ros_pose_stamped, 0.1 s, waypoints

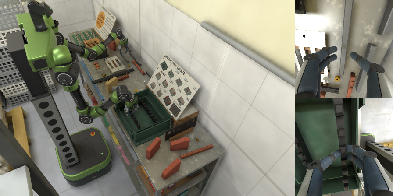R 397 -366 100, -10 0 -99, -99 0 10, 8, tips 0 -15 144, 12 11 146, -12 10 146. L 695 438 58, -9 1 -100, 100 -1 -9, 32, tips 0 25 145, 12 -24 147, -12 -24 147. Base. Camera 20 -1278 1247, 34 61 -71, 88 -48 1
right_pose: {position: {x: 0.3966, y: -0.3655, z: 0.0996}, orientation: {x: 0.706, y: -0.706, z: -0.037, w: 0.035}}
right_gripper: {position: 0.0083}
right_thumb: {thumb_x: 0.0000, thumb_y: -0.0151, thumb_z: 0.1435}
right_index: {index_x: 0.0115, index_y: 0.0106, index_z: 0.1462}
right_middle: {middle_x: -0.0115, middle_y: 0.0100, middle_z: 0.1458}
left_pose: {position: {x: 0.6954, y: 0.4382, z: 0.0577}, orientation: {x: -0.710, y: -0.703, z: 0.031, w: 0.035}}
left_gripper: {position: 0.0324}
left_thumb: {thumb_x: 0.0000, thumb_y: 0.0252, thumb_z: 0.1454}
left_index: {index_x: 0.0115, index_y: -0.0243, index_z: 0.1468}
left_middle: {middle_x: -0.0115, middle_y: -0.0243, middle_z: 0.1468}
base: {forward: 0.0000, left: 0.0000, turn_left: 0.000}

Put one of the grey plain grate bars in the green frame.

right_pose: {position: {x: 0.3944, y: -0.3655, z: 0.0926}, orientation: {x: 0.710, y: -0.703, z: -0.008, w: 0.044}}
right_gripper: {position: 0.0000}
right_thumb: {thumb_x: 0.0000, thumb_y: 0.0014, thumb_z: 0.1359}
right_index: {index_x: 0.0115, index_y: -0.0034, index_z: 0.1391}
right_middle: {middle_x: -0.0115, middle_y: -0.0079, middle_z: 0.1368}
left_pose: {position: {x: 0.6955, y: 0.4387, z: 0.0584}, orientation: {x: -0.711, y: -0.702, z: 0.027, w: 0.033}}
left_gripper: {position: 0.0326}
left_thumb: {thumb_x: 0.0000, thumb_y: 0.0255, thumb_z: 0.1454}
left_index: {index_x: 0.0115, index_y: -0.0243, index_z: 0.1469}
left_middle: {middle_x: -0.0115, middle_y: -0.0243, middle_z: 0.1469}
base: {forward: 0.0000, left: -0.0004, turn_left: 0.000}
